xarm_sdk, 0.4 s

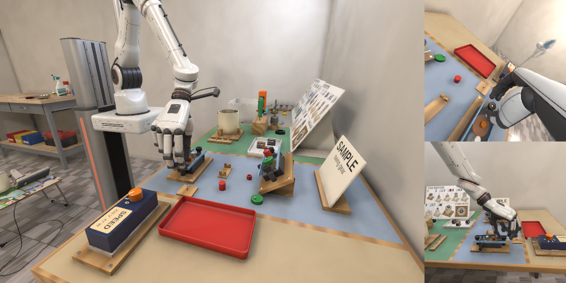R 488 -297 69, -1 0 -100, 8 -100 0, 36, tips 23 38 177, 33 91 178, 10 99 179, -14 58 93, -31 56 83. Base. Camera 775 -805 340, -31 89 -34, 95 32 -3
arm.set_servo_cartesian([488.3, -296.9, 68.8, 179.9, 0.3, 4.4])
arm.set_gripper_position(224)
arm.move_thumb(23.2, 37.6, 177.4)
arm.move_index(33.2, 91.0, 178.1)
arm.move_middle(9.8, 98.7, 179.4)
arm.move_ring(-14.1, 57.5, 93.4)
arm.move_little(-30.9, 56.0, 82.8)
base.move(0.0, 0.0, 0.0)

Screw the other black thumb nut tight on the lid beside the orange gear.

arm.set_servo_cartesian([486.6, -293.9, 66.0, 179.8, -0.1, 17.9])
arm.set_gripper_position(118)
arm.move_thumb(21.7, 47.3, 176.8)
arm.move_index(33.3, 83.5, 178.1)
arm.move_middle(9.3, 89.6, 178.0)
arm.move_ring(-14.1, 56.7, 94.2)
arm.move_little(-29.7, 54.9, 84.2)
base.move(0.1, 0.1, 0.0)
